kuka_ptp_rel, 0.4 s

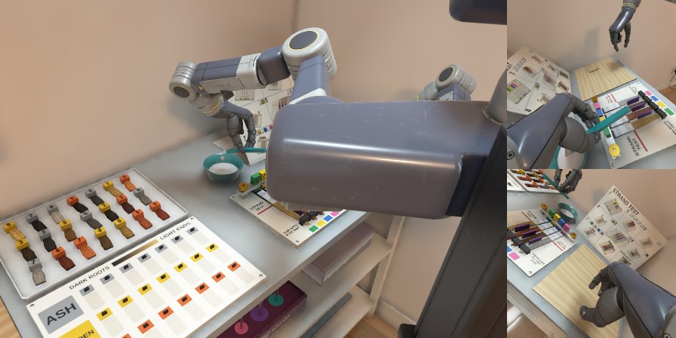R joints -34 63 44 68 -7 -101 -62, 589 -12 146, -1 0 -100, 47 88 0, 21, tips 15 22 125, 15 72 126, 6 43 74, -10 40 66, -21 39 59. L joints 8 104 114 71 -81 -102 -103, 487 373 157, -19 -29 -94, -81 59 -2, 9, tips 15 -32 125, 24 -55 126, 6 -57 125, -11 -43 56, -22 -42 51. Torso joints 540. Base. Camera -406 243 692, 82 10 -56, 14 -99 3

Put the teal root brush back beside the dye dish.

R: GRIP(20.6)
L: PTP_REL {A1 12.65, A2 -7.44, A3 0.61, A4 -14.59, A5 5.70, A6 8.68, A7 -5.68}
L: GRIP(0.0)
